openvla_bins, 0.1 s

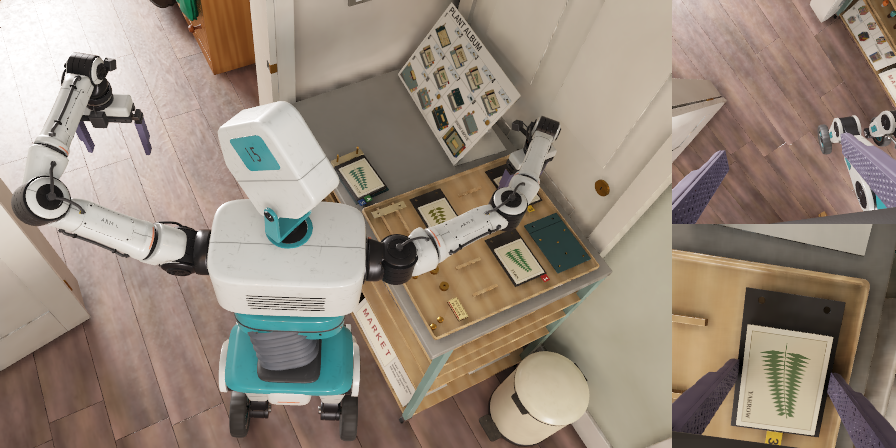R 547 -116 1797, -4 52 85, 91 -33 25, 102. L -530 -188 1452, -4 52 85, 100 4 3, 128. Base. Camera 1476, 4 -52 -85

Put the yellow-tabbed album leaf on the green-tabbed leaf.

128 128 128 128 128 128 164 128 128 128 128 128 128 255 128 128 128
